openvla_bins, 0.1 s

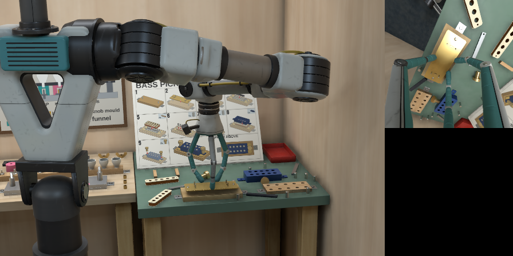R 51 151 1721, 2 96 28, -12 -28 95, 48, tips 0 -44 199, 21 11 199, -21 11 199. Base. Camera 653, -3 -96 -27

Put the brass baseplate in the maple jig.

128 130 129 128 128 128 48 128 128 128 128 128 128 128 128 128 128 128 128
